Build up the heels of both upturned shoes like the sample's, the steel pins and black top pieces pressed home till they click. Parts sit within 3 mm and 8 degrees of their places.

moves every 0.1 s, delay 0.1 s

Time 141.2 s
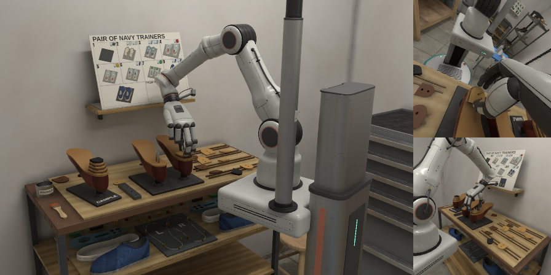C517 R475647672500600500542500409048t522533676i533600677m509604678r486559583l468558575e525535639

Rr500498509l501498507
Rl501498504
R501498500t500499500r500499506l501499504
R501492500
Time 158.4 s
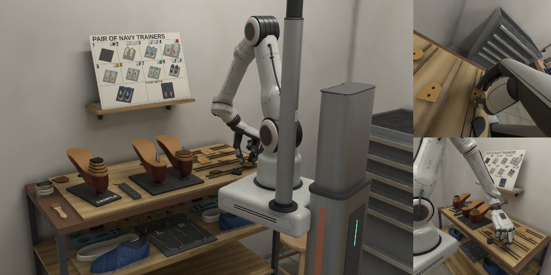C517 R541671711500600497592501539026t522545675i533588677m509595677r486560579l469559572e544528636

R464478480
R461478478500499501500
R459477477
R460476477500499501500
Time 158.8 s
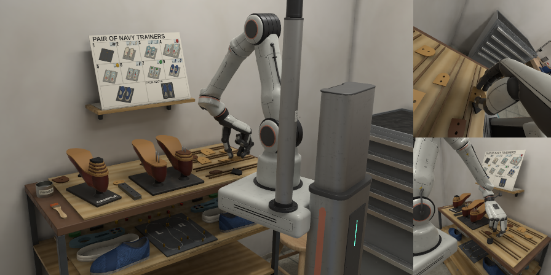C517 R527662704500600499592501539026t522545675i533588677m509595677r486560579l469559572e544526628

R461476478
R461475477499499500500
R461474477499498500500
R461474477
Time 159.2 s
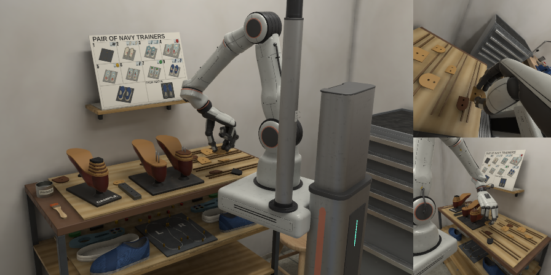C517 R509651694501600500592500540026t522545675i533588677m509595677r486560579l469559572e543525622

R462475477499499501500
R461475477500499502500
R460476477
R462479478499499501500
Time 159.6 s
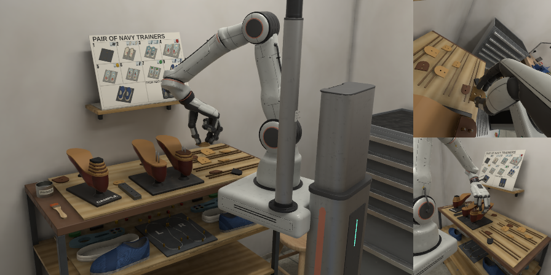C517 R490638682500600501591500542026t522545675i533588677m509595677r486560579l469559572e540525618

R466485480
R471492483
R482501490
R492506496500499501500
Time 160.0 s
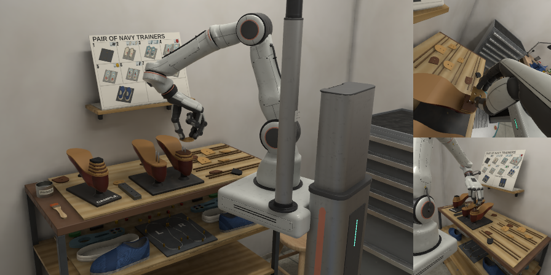C517 R476633674500600501590500543026t522545675i533588677m509595677r486560579l469559572e534526618

hold
R501501500
hold
hold
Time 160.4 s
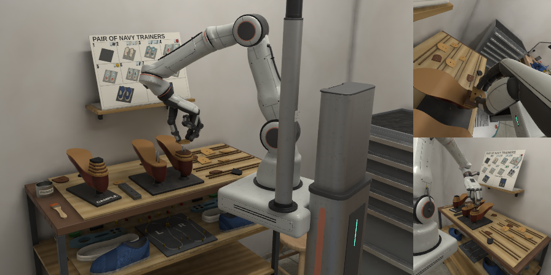C517 R474635673500600501590500544026t522545675i533588677m509595677r486560579l469559572e533526618

hold
hold
hold
R502499501
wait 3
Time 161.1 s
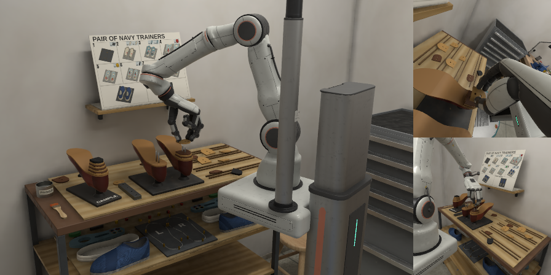C517 R475635674499600501590500543026t522545675i533588677m509595677r486560579l469559572e534526618

R500503499
R500507499499499499500
R500508500
R500507501
R502505500
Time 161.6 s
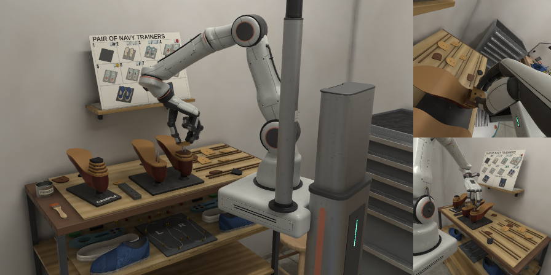C517 R474637674501600500590500544026t522545675i533588677m509595677r486560579l469559572e532527619

R503503499
R502502499
R502502500
R501503500
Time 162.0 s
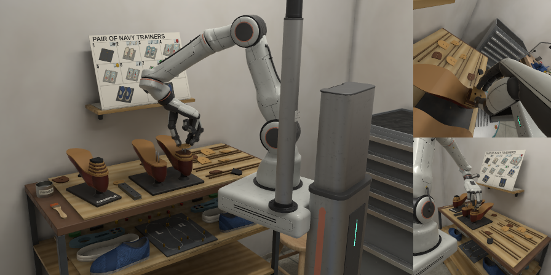C517 R475639673500600500590500544026t522545675i533588677m509595677r486560579l469559572e531527619

R501504500
R501503500
hold
hold
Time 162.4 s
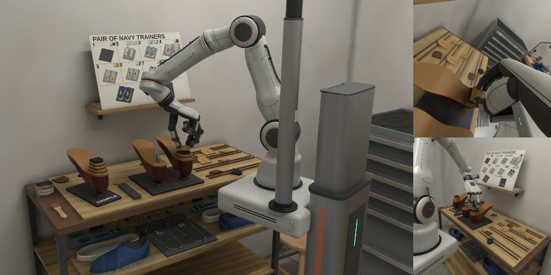C517 R475641673500600500590500544026t522545675i533588677m509595677r486560579l469559572e531527619

R501503500
R501506500
R501508500
R501507500t501506499
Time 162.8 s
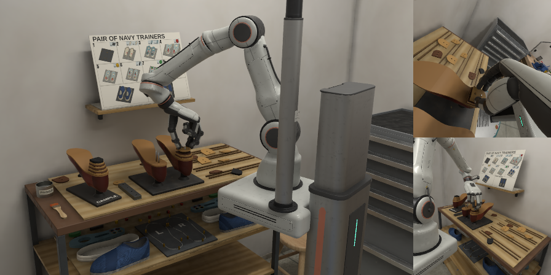C517 R475643673500600500590500544026t522545675i533588677m509595677r486560579l469559572e530528620

Rt500502499i500501500m500497499r500499502l501499502
Rt500495501i500507501m500501500r500497509l501497508
Rt500490501i501510501m500504500r500498508l501498507
Rt500489502i501509501m500505501l501498509
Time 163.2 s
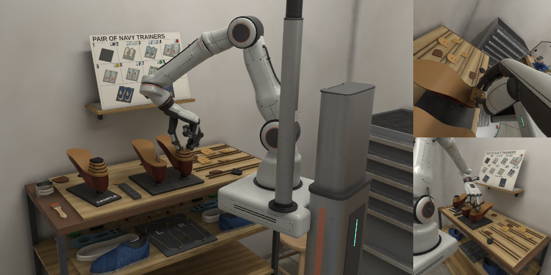C517 R475644673500600500590500544033t522541676i533594678m509596677r486558587l469556578e529528620

Rt500493501r500500503
Ri500502500r500500503l501499504
Rr500500503l500500502
Rr500500503
